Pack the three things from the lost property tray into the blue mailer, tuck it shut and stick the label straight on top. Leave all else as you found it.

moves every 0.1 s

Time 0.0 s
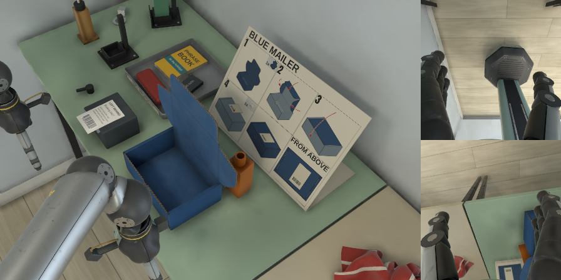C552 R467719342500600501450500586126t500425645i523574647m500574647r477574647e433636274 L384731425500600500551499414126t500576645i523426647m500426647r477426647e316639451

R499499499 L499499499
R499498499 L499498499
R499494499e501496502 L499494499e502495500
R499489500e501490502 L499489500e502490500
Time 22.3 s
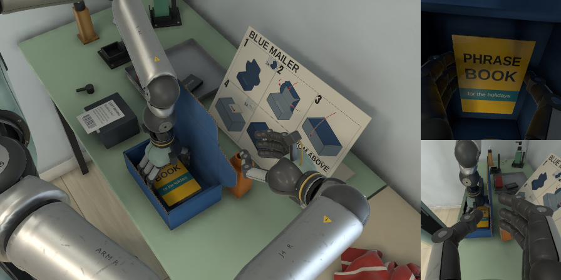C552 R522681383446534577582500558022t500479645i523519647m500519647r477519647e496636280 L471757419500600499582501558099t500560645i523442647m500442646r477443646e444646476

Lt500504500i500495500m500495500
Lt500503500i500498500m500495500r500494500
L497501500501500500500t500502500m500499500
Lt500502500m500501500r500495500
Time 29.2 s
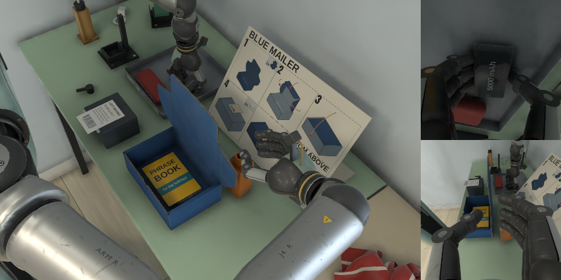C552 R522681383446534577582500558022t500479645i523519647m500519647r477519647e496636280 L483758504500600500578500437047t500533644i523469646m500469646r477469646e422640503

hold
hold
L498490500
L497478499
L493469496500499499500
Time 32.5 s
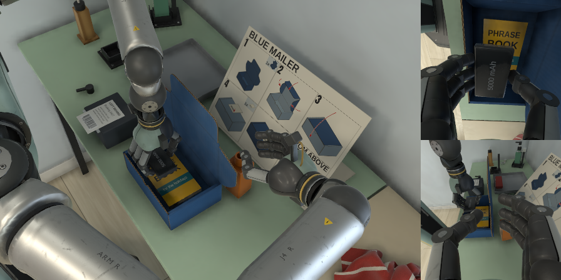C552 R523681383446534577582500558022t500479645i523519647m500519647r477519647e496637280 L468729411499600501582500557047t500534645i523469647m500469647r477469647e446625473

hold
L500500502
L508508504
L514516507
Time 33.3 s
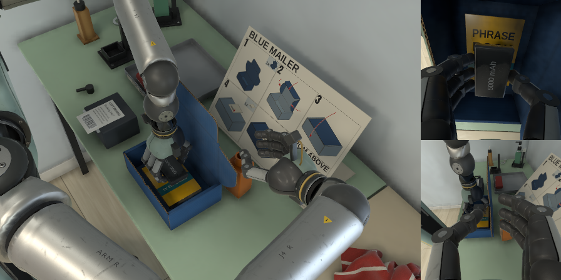C552 R522681383446534577582500558022t500479645i523519647m500519647r477519647e496637280 L474744414500600499581500558047t500534645i523469647m500469647r477469647e447634474

L498527500
L499521500e503512492
L499516501e502508494
L499511500t500488498i500507499m500507499r500506499
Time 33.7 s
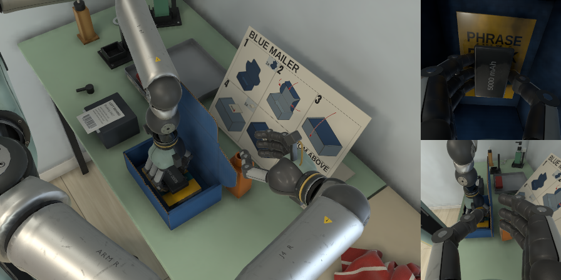C552 R523681383446534577582500557022t500479645i523519647m500519647r477519647e496636280 L474753414500600499581500558047t500534645i523469647m500469647r477469647e447640471

L498506501t500496500i500502500m500502500r500502500
Lt500501500i500499500m500499500r500499500
hold
Li500498500m500498500r500499500
Lt500500499r500498500
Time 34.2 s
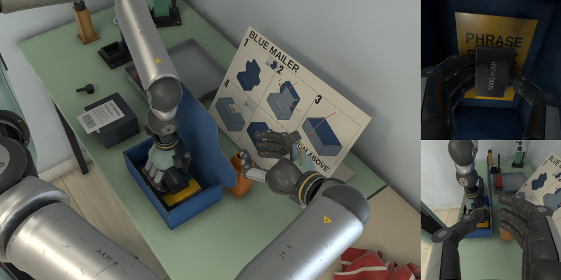C552 R522681383446534577582500558022t500479645i523519647m500519647r477519647e496636280 L474754414500600499581500558050t500536645i523469646m500469646r477468646e447641472

Lt500502499i500496500m500496500r500496500
Lt500506499i500490500m500490500r500491500
Lt500508500i500488500m500488500r500489500
Lt500505500i500488500m500488500r500489500
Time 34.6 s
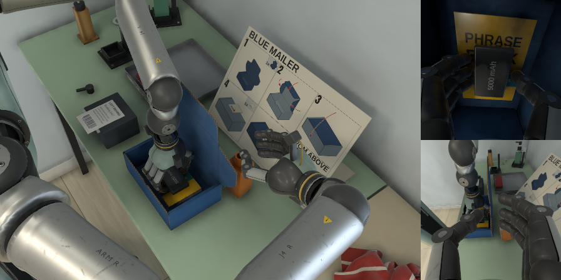C552 R522681383446534577582500558022t500479645i523519647m500519647r477519647e496636280 L474754414500600499581500558063t500542644i523461646m500461646r477461646e447641472

Lt500501500i500491500m500491500r500492500
Lt500499500i500494500r500494500
hold
Lm500498501r500498501
Li500499501m500500501r500499501
Li500500501r500501501
Li500504501m500501501
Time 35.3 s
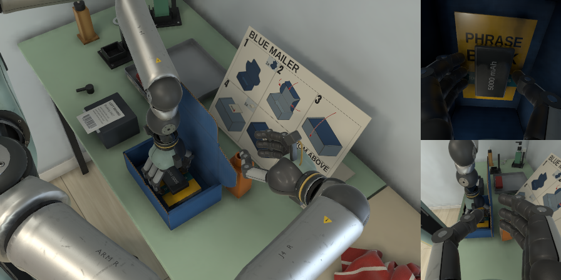C552 R522681383446534577582500558022t500479645i523519647m500519647r477519647e496636280 L474754414500600499581501558067t500542644i523455647m500457647r477457647e447641472

L498498500t500499500i500501500
L498486500i500505500m500504500r500504500
L498470500i500499500m500500499r500500499
L497460502t500495500i500502499m500502499r500502499
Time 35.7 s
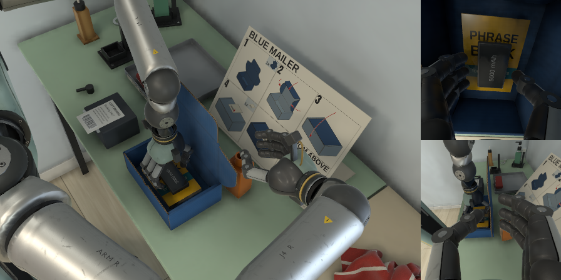C552 R523681383446534577582500558022t500479645i523519647m500519647r477519647e496636280 L474748414500600499581500558064t500541644i523458647m500459647r477459647e447637473

L493460504t500500501i500501500m500501500r500501500
L480470513t500498500
L466481523500501501500t500502500i500503500m500502500r500502500
L460488531t500501500
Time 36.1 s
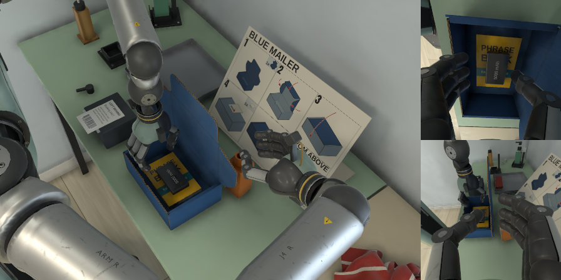C552 R523681383446534577582500558022t500479645i523519647m500519647r477519647e496636280 L464734421501600499582500557062t500540645i523460647m500460647r477460646e442629482

L459490535i500502500e473490536
L462492538500501500500e469489536
L465493540e464491537
L471495544500501501500e459494537
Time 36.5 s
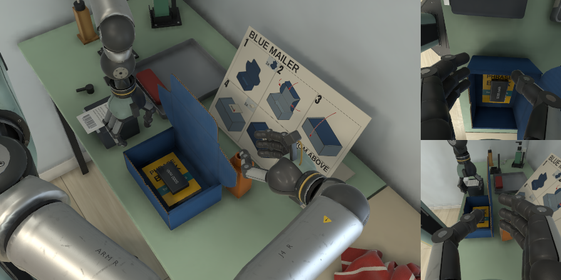C552 R522681383446534577582500558022t500479645i523519647m500519647r477519647e496636280 L448731438501600499583500557062t500541645i523461647m500461646r477460646e428625498

L477497547500501501500e454495537
L484501550e453497532
L490503551500501500500e454500526
L498504552e458500521
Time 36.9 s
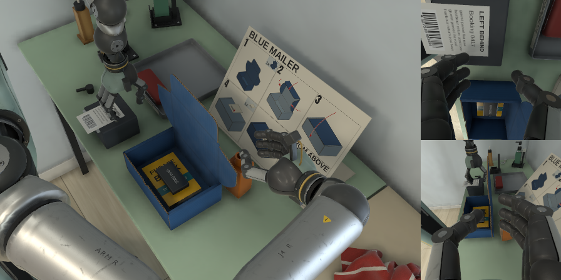C552 R522681383446534577582500557022t500479645i523519647m500519647r477519647e496636280 L443731460501600499583500555062t500541645i523461647m500461646r477460646e407623512

L504505552500501500500
L509507551
L513508551501501500500e481508507
L517508549e486512506
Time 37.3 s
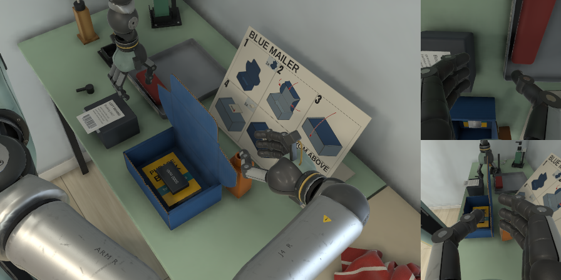C552 R522681383446534577582500557022t500479645i523519647m500519647r477519647e496636280 L447735483500600499584500554062t500541645i523461647m500461646r477460646e394625517

L519509548e496509502
L521509547e504506499
L521508544e508503498
L513504527e507504498
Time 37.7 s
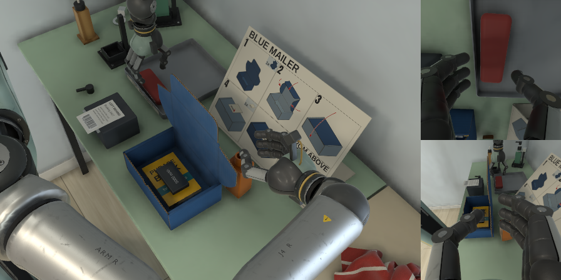C552 R522681383446534577582500557022t500479645i523519647m500519647r477519647e496636280 L456739502500600499584500554062t500541645i523461647m500461646r477460646e393628518

Le504500499
hold
hold
L499500499500501500500
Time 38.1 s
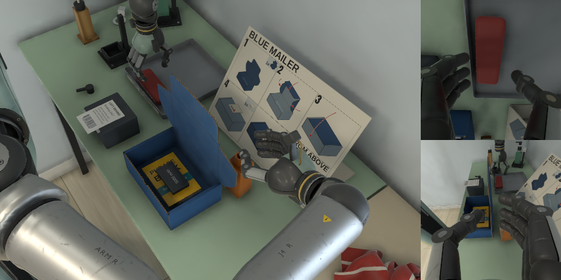C552 R522681383446534577582500558022t500479645i523519647m500519647r477519647e496636280 L456739503500600500584500554062t500541645i523461647m500461646r477460646e394628517

hold
L499507500500500500500
L498518501
L497524501
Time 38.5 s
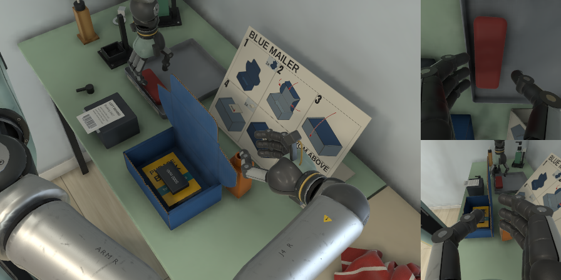C552 R522681383446534577582500558022t500479645i523519647m500519647r477519647e496636280 L456744503500600499584500554062t500541645i523461647m500461646r477460646e395630517

L498523501
L499519501
L499515500
L500510500
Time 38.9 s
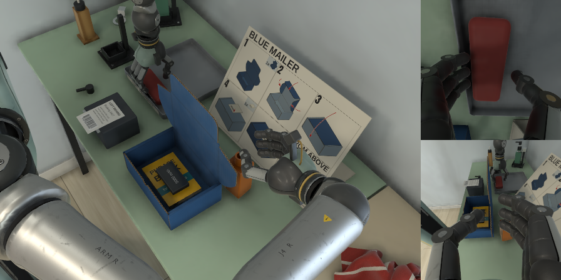C552 R522681383446534577582500558022t500479645i523519647m500519647r477519647e496636280 L456752503500600499584501554062t500541645i523461647m500461646r477460646e397635517

L503504503
L506500505
L507499504
L505499503
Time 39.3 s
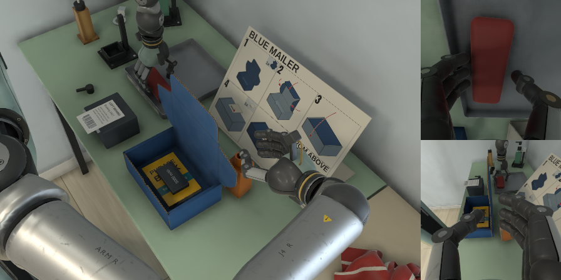C552 R522681383446534577582500557022t500479645i523519647m500519647r477519647e496636280 L459753505500600499584500554062t500541645i523461647m500461646r477460646e399636516

hold
hold
hold
L498503499501501500500
L497507497500502500500
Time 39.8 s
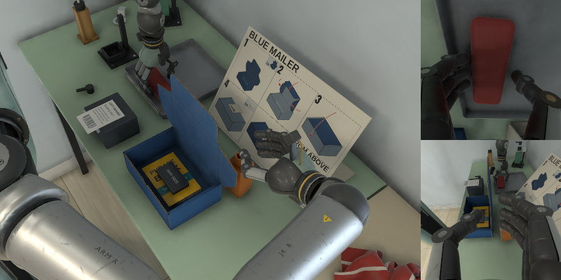C552 R522681383446534577582500558022t500479645i523519647m500519647r477519647e496636280 L459754505500600500585500553062t500541645i523461647m500461646r477460646e400636515

L497509497e501510499
L498508499e501512499
L499505501e501508499
Le502503499
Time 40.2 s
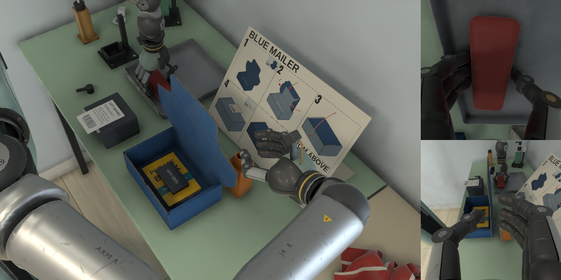C552 R522681383446534577582500557022t500479645i523519647m500519647r477519647e496636280 L459757505500600499585500552062t500541645i523461647m500461646r477461646e400639515

hold
Lt500498500i500502500m500502500r500502500
Lt500495500i500505500m500505500r500505500
hold
Lt500495500i500505500m500505500r500505500
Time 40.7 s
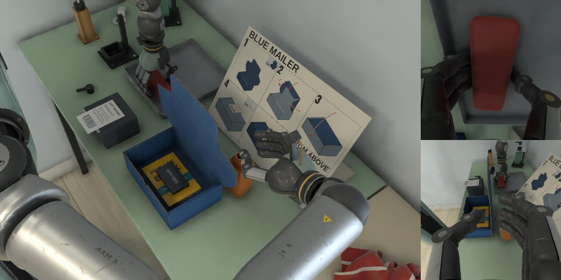C552 R522681383446534577582500558022t500479645i523519647m500519647r477519647e496636280 L459757504500600499585500552054t500537645i523465647m500465646r477465646e400640515

Lt500495500i500505500m500505500r500505500
Lt500501500i500501500m500505500r500500501
Lt500496500i500501500m500501500r500501500
Lt500489498i500504499m500503499r500504499
Lt500482497i500508499m500506499r500508499
Lt500482496m500508499r500508499
Li500510499m500509499r500510499
Lt500483496i500510498m500510498
Lr500510498
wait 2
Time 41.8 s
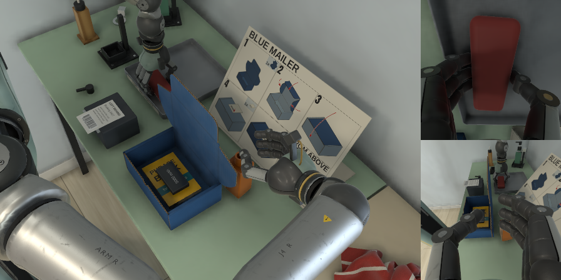C552 R522681383446534577582500558022t500479645i523519647m500519647r477519647e496636280 L459757504500600499585500552050t500535645i523466647m500466646r477467647e400640515

L499487499
L498475498
L494470493
L487471486
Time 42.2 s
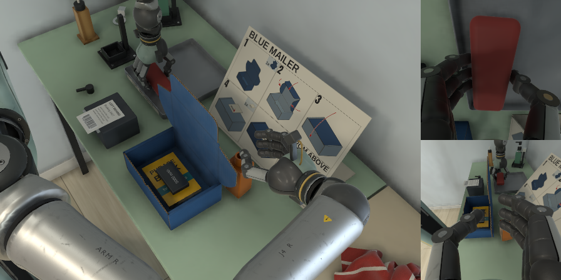C552 R522681383446534577582500558022t500479645i523519647m500519647r477519647e496636280 L457747502500600499585500552050t500535645i523466647m500466646r477467647e397635517

L480472475
L475474466
L474476459500499500500
L477478456
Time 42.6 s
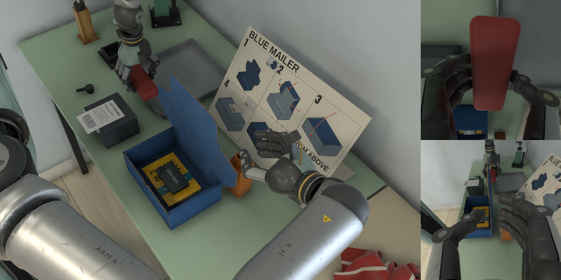C552 R522681383446534577582500558022t500479645i523519647m500519647r477519647e496636280 L447736487501600500585499553050t500535645i523466647m500466646r477467647e389631519

L482482454500499501500e509492498
L486485451500499501500e521492494
L490488450500499501500
L495490449
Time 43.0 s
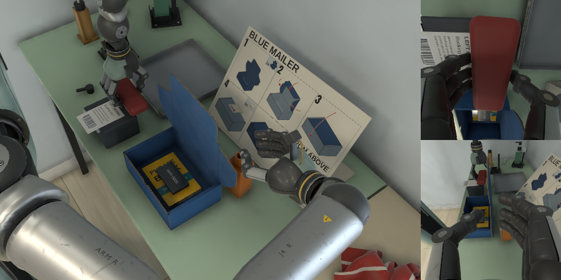C552 R522681383446534577582500558022t500479645i523519647m500519647r477519647e496636280 L443730466500600500584500554050t500535645i523466647m500467646r477467647e397628517

L500494447499499500500
L506496448500499500500
L511498449500499500500e554494467
L515500450e553488462
